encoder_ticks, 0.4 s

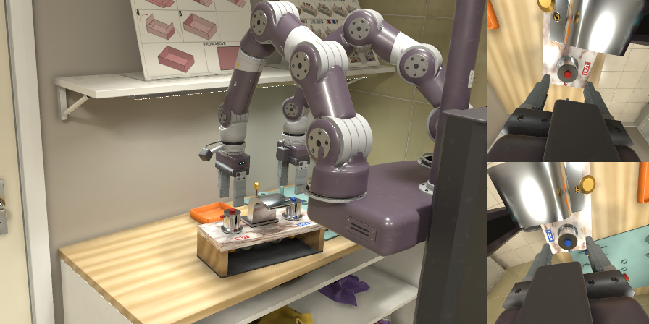R joints -28 35 15 101 0 29 -59, 412 -3 195, 0 0 -100, 100 -6 0, 68. L joints 1 28 22 105 1 25 -96, 422 195 192, -1 -1 -100, -100 7 1, 68. Torso joints 859. Base. Camera -652 937 686, 78 -56 -29, -58 -82 4
1731,2447,2216,3197,2048,2381,1378,68,2061,2366,2302,3245,2055,2334,960,68,859,0,0,2048

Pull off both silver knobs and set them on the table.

1740,2484,2248,3195,2043,2312,1374,68,2040,2415,2327,3224,2041,2277,994,68,859,0,0,2048
